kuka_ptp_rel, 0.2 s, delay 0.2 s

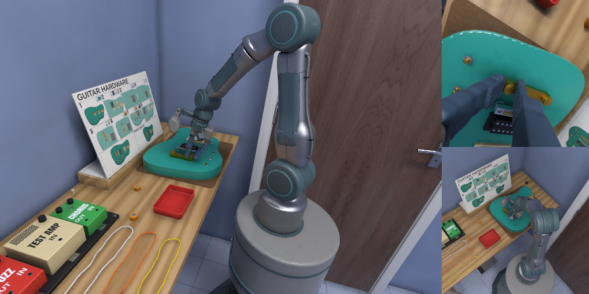R joints 22 7 132 17 30 38, 427 -120 70, 24 7 -97, 93 26 25, 18. Torso joints 98. Base. Camera 58 655 575, 26 -84 -47, -94 -34 9

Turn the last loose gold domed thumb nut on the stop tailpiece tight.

PTP_REL {A1 -0.75, A2 -0.40, A3 0.58, A4 -2.80, A5 -1.45, A6 10.39}
GRIP(0.0)
